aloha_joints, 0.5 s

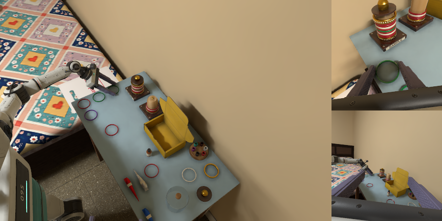R joints 24 26 25 128 -75 87 -20, 394 -165 1126, 36 93 -7, 93 -36 0, 128. L joints 2 66 6 62 -79 53 -54, 509 636 777, 70 -17 -70, -23 -97 0, 71. Torso joints 291. Base. Camera 438 -319 1871, 24 53 -81, 94 -32 7
[0.029, 1.149, 0.103, 1.089, -1.383, 0.933, -0.950, 0.55, 0.417, 0.459, 0.440, 2.242, -1.317, 1.527, -0.353, 1.00, 0.291, 0.000, 0.000, 0.000]

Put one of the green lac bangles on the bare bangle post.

[-0.032, 1.218, 0.142, 1.190, -1.377, 0.930, -0.841, 0.53, 0.416, 0.459, 0.441, 2.242, -1.316, 1.527, -0.354, 1.00, 0.291, 0.000, 0.000, 0.000]
